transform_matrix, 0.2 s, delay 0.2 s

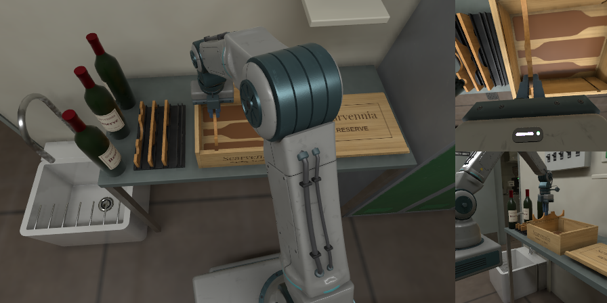R 595 89 160, 1 0 -100, -13 -99 0, 8. Base. Camera 108 137 824, 47 -8 -88, -19 -98 -1
matrix: 0.992 -0.127 0.006 0.595 -0.127 -0.992 0.001 0.089 0.006 -0.001 -1.000 0.160; gripper: 0.008
base: 0.000 0.000 0.000

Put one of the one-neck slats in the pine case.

matrix: 0.991 -0.134 -0.003 0.596 -0.134 -0.991 0.002 0.090 -0.003 -0.001 -1.000 0.138; gripper: 0.000
